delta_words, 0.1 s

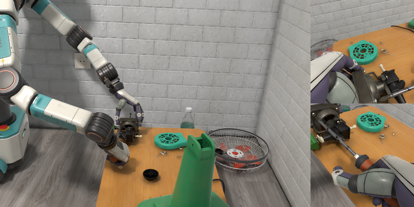R -131 674 964, -36 90 24, 88 25 39, 0, tips 76 44 102, 18 32 74, 7 24 71, -7 17 65, -20 28 65. L -83 619 1169, -5 88 -47, -100 -8 -5, 73, tips 10 -5 123, 23 -93 122, 5 -93 123, -11 -92 120, -28 -85 106. Camera 951, 2 41 91, 100 -4 0

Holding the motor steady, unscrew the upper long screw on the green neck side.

R down 1 away 1 tipaway 0t500500500i499500499m500500500r500500497l503500498 L left 3 down 7 away 1 tipaway 0 close 15t503453487i498534499m501516499r499506500l500500500
